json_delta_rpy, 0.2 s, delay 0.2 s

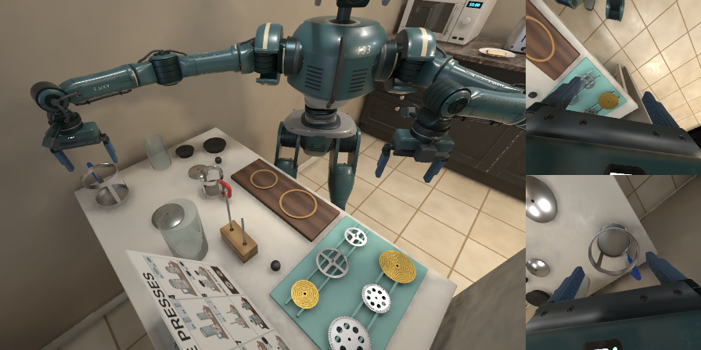R 409 -698 959, -1 0 -100, 47 -88 0, 110. L 374 184 1002, 0 0 -100, 0 100 0, 110. Base. Camera 874 -104 1424, -72 -11 -68, -15 99 0

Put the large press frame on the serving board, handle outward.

{"right": {"position": {"x": 0.2, "y": 0.0, "z": -21.8}, "rotation": {"roll": 0.2, "pitch": -0.1, "yaw": 0.0}}}
